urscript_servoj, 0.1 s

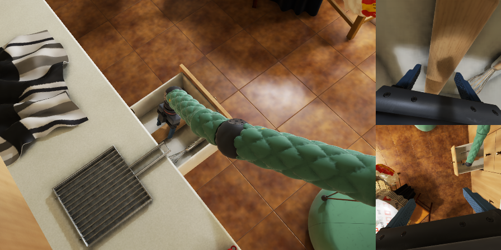R joints 134 4 -124 50 141 -99 37, 895 28 1022, 0 0 -100, 0 100 0, 110. L joints 67 25 -122 36 84 -62 114, 906 515 42, -9 45 -89, -100 0 10, 78. Torso joints 591. Camera 295 730 1485, 36 -20 -91, -61 -79 -6
servoj([2.3442, 0.0689, -2.1673, 0.8761, 2.4574, -1.7321, 0.6404]) # right
rq_move(0) # right
servoj([1.1752, 0.4364, -2.1268, 0.6270, 1.4629, -1.0824, 1.9914]) # left
rq_move(74) # left
set_torso([0.591])

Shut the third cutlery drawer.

servoj([2.3455, 0.0700, -2.1670, 0.8769, 2.4575, -1.7323, 0.6404]) # right
servoj([1.2632, 0.4922, -2.1390, 0.8046, 1.4229, -1.1415, 2.0837]) # left
